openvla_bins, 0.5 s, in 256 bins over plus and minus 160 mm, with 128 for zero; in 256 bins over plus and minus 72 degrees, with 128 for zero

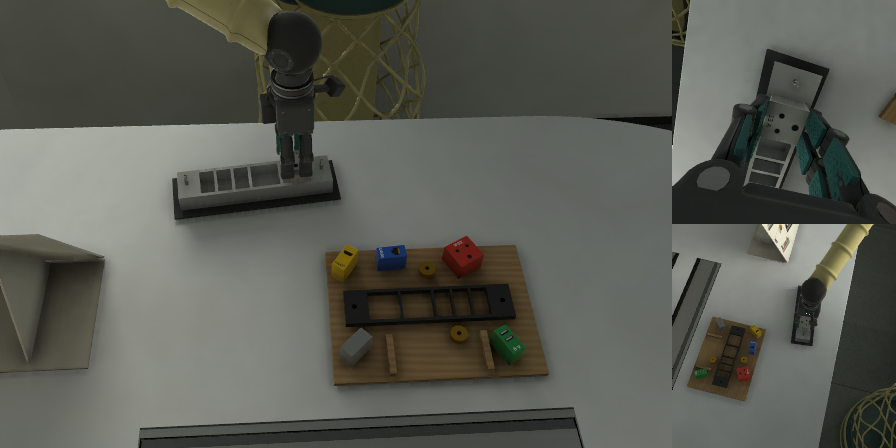R -69 -112 1213, -3 62 79, 17 78 -60, 44. Base. Camera 969, 2 -61 -79

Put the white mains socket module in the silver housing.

128 134 136 128 128 128 76 128 128 128
